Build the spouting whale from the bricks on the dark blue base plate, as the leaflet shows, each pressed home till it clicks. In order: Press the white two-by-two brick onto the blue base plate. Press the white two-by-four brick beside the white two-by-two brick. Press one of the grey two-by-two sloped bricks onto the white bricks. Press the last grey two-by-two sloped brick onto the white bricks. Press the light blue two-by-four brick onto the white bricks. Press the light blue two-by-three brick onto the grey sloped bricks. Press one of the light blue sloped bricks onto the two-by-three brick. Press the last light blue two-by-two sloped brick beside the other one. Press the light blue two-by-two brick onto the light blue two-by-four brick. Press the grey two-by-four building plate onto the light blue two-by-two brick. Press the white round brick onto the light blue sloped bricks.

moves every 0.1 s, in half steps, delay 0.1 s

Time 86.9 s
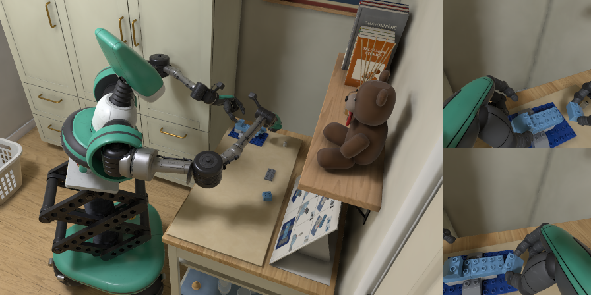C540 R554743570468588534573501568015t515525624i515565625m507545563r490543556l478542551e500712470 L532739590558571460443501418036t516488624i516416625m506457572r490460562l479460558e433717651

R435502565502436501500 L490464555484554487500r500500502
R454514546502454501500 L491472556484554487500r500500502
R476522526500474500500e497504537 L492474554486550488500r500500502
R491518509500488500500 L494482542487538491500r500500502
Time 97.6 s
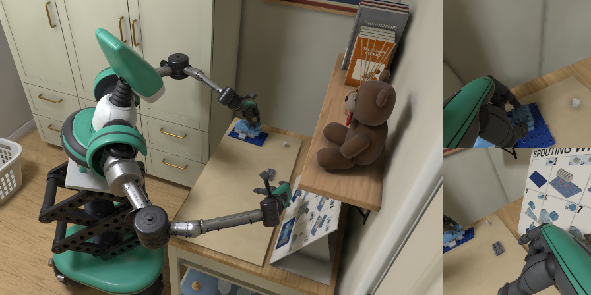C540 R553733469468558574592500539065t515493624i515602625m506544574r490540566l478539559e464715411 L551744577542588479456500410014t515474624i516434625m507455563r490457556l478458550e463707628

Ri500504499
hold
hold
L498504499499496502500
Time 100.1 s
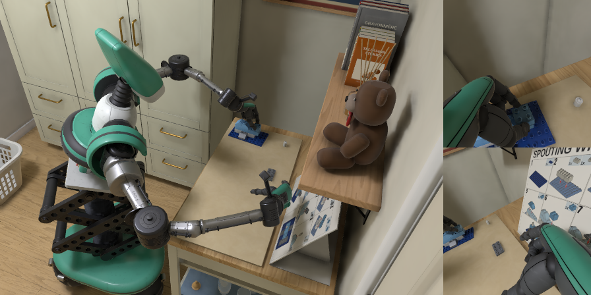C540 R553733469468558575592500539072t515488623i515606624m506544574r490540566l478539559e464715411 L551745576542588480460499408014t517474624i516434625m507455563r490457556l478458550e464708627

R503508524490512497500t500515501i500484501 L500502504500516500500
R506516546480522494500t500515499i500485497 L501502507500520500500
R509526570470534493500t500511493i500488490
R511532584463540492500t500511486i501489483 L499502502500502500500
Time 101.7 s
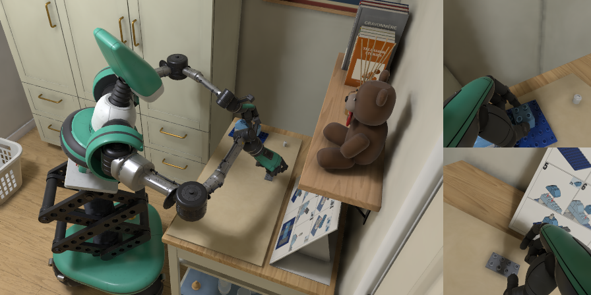C540 R562754513509597523594500466028t516517607i516577607m506544574r490540566l479539560e490715437 L551747577543588479455501411014t517474624i516435625m507455563r490457556l478458550e463709629

hold
hold
R506502501
R508502502
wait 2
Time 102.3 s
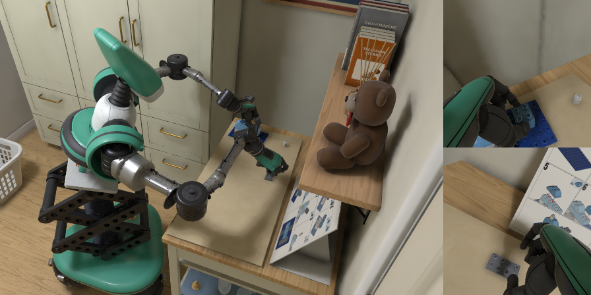C540 R562754513509597523594500466028t516517607i516577607m506544574r490540566l479539560e490716437 L551747577543588479455501411014t517474624i516435625m507455563r490457556l478458550e463709629

R504518506499502502500 L500514500t502465486i505535483
R504534509 L500504500t501483496i502517495
R503544511499502502500 L503500499t500501500i499500500
R502540510500502500500 L501498498i500499500
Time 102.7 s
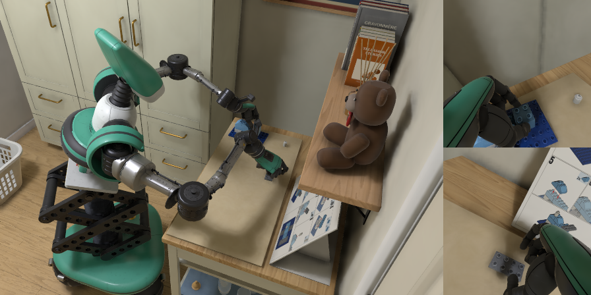C540 R563760514508597522594501465028t516517607i516577607m506544574r490540566l479539560e490718439 L551747577542589479455500411016t517476624i516434625m507455563r490457556l478458550e463708629

R500532509 Lt500501499i500498500
R502524505 L500496500i500498500
R501512503 L495480504499504497500t500503500i500497500
L488464514496508494500t499508500i499491500m500501505r500502504l501502502
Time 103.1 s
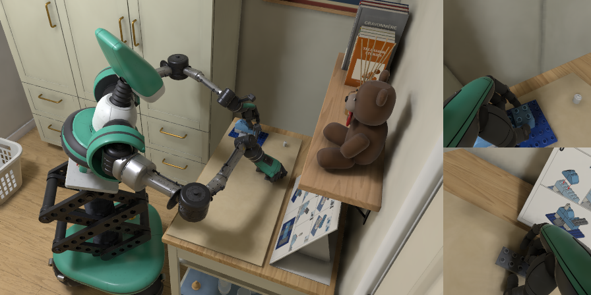C540 R563765515508597522594500465028t516517607i516577607m506544574r490540566l479539560e491720440 L550745577542588478454500411019t517478623i516431625m507455563r490457556l478458550e462708629

L472452537489522486500t499507500i500493500m500502507r500501503l501502505
L455450560483538476500t498503500i499496500m500501507r500502507l500501504e390500601
L443458576478546473500t499500501m500500506r500500504l500501506e352508608
L438468581473550473500t499499501r500500504e331516593
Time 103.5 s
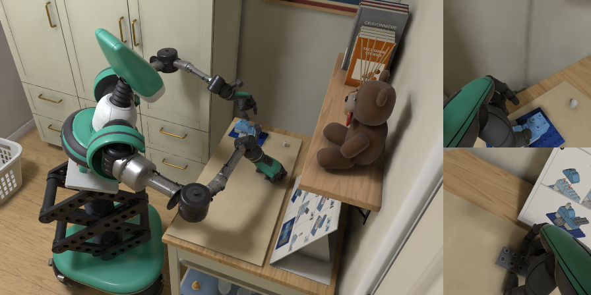C540 R563765516508597523594500465028t516517607i516577607m506544574r490540566l479539560e491720440 L542735587546579459434500424028t515484624i515424625m507457571r490459562l478461556e442708647

R500500500 L438478581471552474500m500499503r500500502e328514567
L440486577469552477500r500500502l500500502
L455492560473538482500
L474500541481522488500r500501501
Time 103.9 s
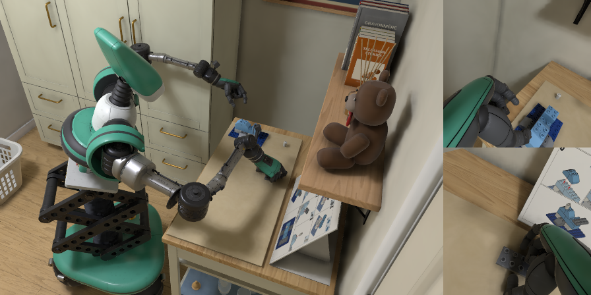C540 R563765516508597522594500465028t516517607i516577607m506544574r490540566l479539560e491720440 L530731601539561431413500451028t515483624i515424625m507456574r490459565l478461560e412710656

L490504520491510495500r500501501l501500500
L498502508496504498500
hold
hold
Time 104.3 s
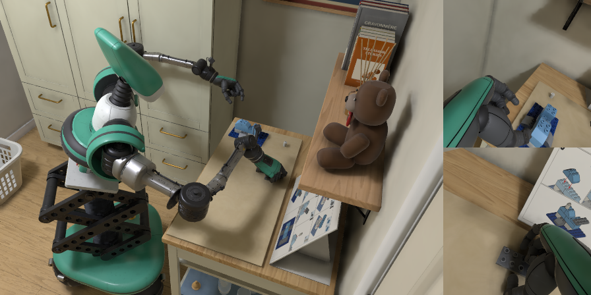C540 R563765515508597522594500465028t516517607i516577607m506544574r490540566l479539560e491720440 L529732603537557426411500455028t515483624i515424625m507456574r490460566l479461560e409710657

hold
hold
R498500499
R496500498
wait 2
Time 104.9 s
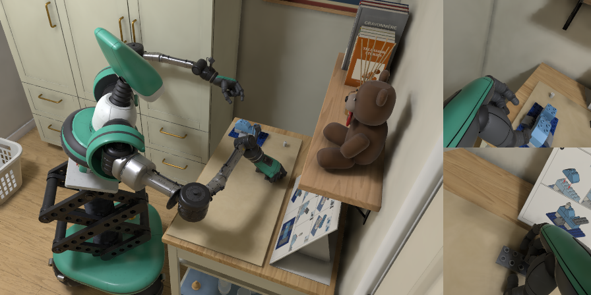C540 R563765515508597522594500465028t516517607i516577607m506544574r490540566l479539560e490720440 L529732603537557426411500455028t515483624i515424625m507456574r490460566l479461560e409710657

hold
R499502502t500505500i500495501
hold
R500502500i501495500
Rt501503500i501495500
Ri501495500
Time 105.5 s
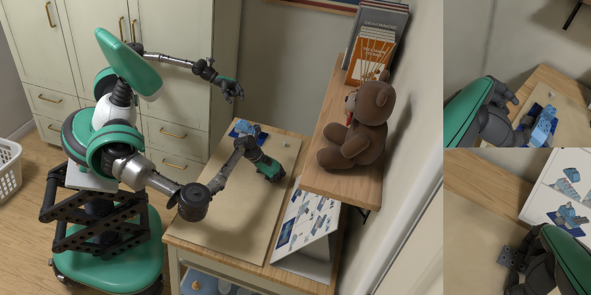C540 R563765515508597522594500465021t516521607i517571608m506544574r490540566l479539560e491720440 L529732603537557426411500455028t515483624i515424625m507456574r490460566l479461560e409710657

Ri500495500
Rt500503500i500495500
Rt499500500i500499500
Rt500503499i501497498m500500499r500500499l500500499
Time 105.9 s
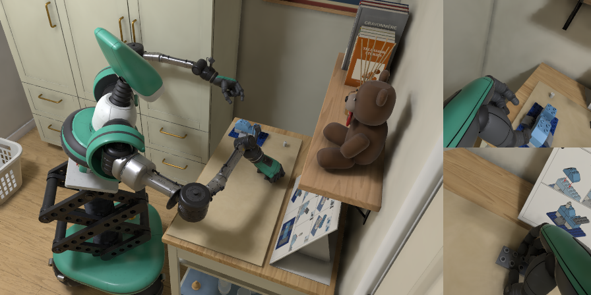C540 R563765515508597522594500465017t517523607i517567608m506544574r490540566l479539559e491720440 L529732603537557426411500455028t515483624i515424625m507456574r490460566l479461560e409710657

Rt500506497i501493496m500500497r500500497l500500497
Rt501509497i502491496l501500497
Rm500500497r500500497
R499498502t501509497i502489496m500500497r500500497l501501498
R498486513m500500497r500500497l500500498
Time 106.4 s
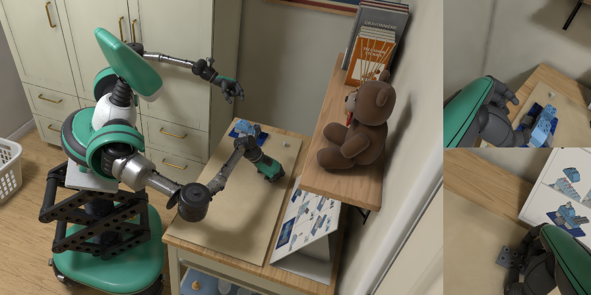C540 R563765515508597522594500465016t517525607i518567608m506544570r490540562l479540556e491720440 L529732603537557426411500455028t515483624i515424625m507456574r490460566l479461560e409710657

R496470525500502500500m500500497r500500497l500500498
R493456553500504500500m500500497r500500497l500500498
R492450577500504500500e532480561
R491452592500504500500m500500497r500501498l500501498e533478576
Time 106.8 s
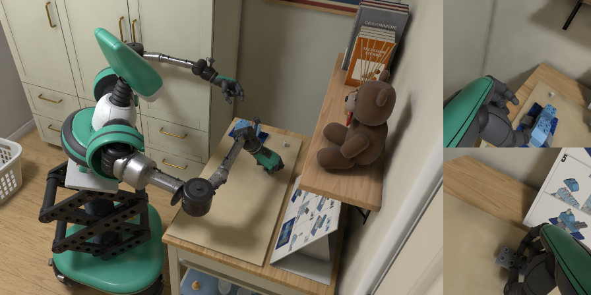C540 R562757526509597523593500463016t518525607i518566608m506544566r490540559l479540553e495717448 L529732603537557427411500455028t515483624i515424625m507456574r490460566l479461560e409710657

R489456596500504500500e529480583
R488460597500504500500e524482589
R487464599500504500500m500501498r499501499l500501499e518482592
R489468600501504498500e511482596
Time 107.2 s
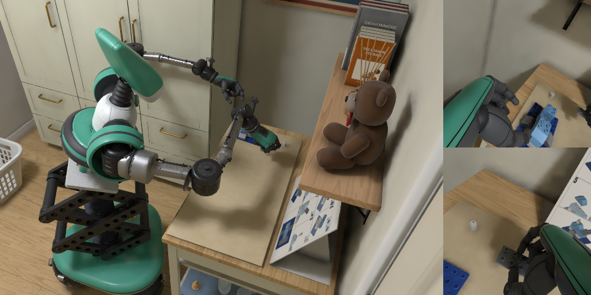C540 R559749546509597522592501460016t518525607i518566608m506544564r490541557l478541552e500713467 L529732603537557426411500455028t515483624i515424625m507456574r490460566l479461560e409710657

R489472600501506498500e505482599
R488482602502506501500t500509496r500501499e497484602
R488492597502504501500e489488600
R491506570501502498500
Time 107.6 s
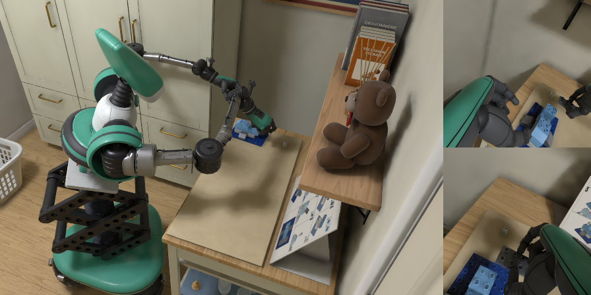C540 R557745568510597522590501456016t518525607i518566608m506545563r490542556l478542551e499710488 L529732603537557426411500455028t515483624i515424625m507456574r490460566l479461560e409710657

R495516536501502498500
R499516511
hold
hold
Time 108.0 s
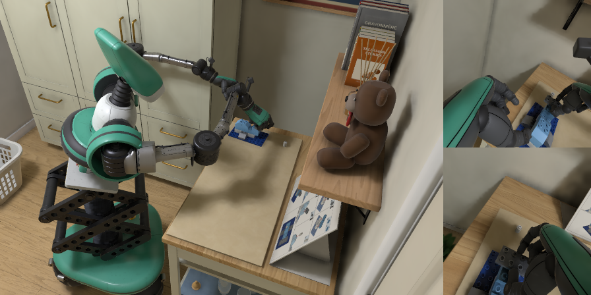C540 R556747572510597523590501455016t518525607i518566608m506545563r490542556l478542551e498711493 L529732603537557426411500455028t515483624i515424625m507456574r490460566l479461560e409710657

R500498500
hold
R500500500501500498500
R498500499502496496500
R497500501504492493500
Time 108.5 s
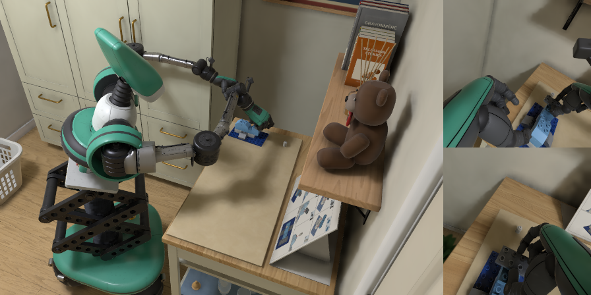C540 R556747573512597523590500456016t518525607i518566608m506545563r490542556l478542551e498711492 L529732603537557426411500455028t515483624i515424625m507456574r490460566l479461560e409710657

R497504501
R498506499
hold
R500502500
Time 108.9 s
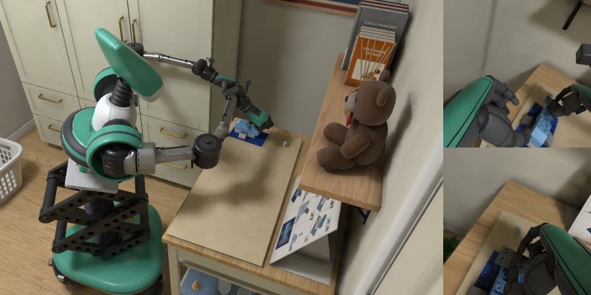C540 R556748573513596525591498459016t518525607i518566608m506545563r490542556l478542551e499712490 L529732603537557426411500455028t515483624i515424625m507456574r490460566l479461560e409710657

hold
hold
Rt500505498i501495498
Rt499500500i500499500
Rt500499500i500501500
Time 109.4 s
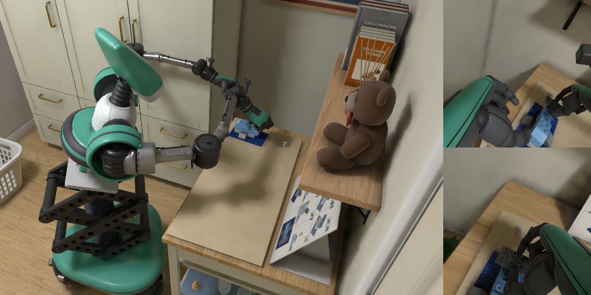C540 R556748573513596525591498459016t518525607i518567608m506545563r490542556l478542551e499712491 L529732603537557426411500455028t515483624i515424625m507456574r490460566l479461560e409710657

Rt500498500i500502500
Rt500497500i500502500
Rt499497500i499503500
Rt497493501i499506500m500499504r500499502l500499501
